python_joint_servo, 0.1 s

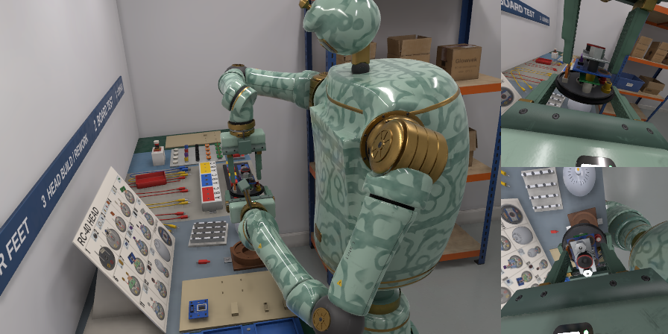R joints 100 49 -89 140 -120 111 -35, 300 -170 253, 0 0 -100, -100 -2 0, 58. L joints 30 17 -66 110 89 -25 136, 300 -169 204, 2 -100 -1, -100 -2 0, 93. Torso joints 376. Base. Camera 380 923 718, -8 -92 -37, -99 11 -7
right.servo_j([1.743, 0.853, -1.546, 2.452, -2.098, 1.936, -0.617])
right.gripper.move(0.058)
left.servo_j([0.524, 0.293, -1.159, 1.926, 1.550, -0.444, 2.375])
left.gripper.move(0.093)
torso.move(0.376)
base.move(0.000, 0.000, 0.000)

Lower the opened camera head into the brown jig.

right.servo_j([1.741, 0.850, -1.547, 2.451, -2.100, 1.935, -0.613])
right.gripper.move(0.036)
left.servo_j([0.524, 0.293, -1.159, 1.926, 1.552, -0.443, 2.373])
left.gripper.move(0.085)
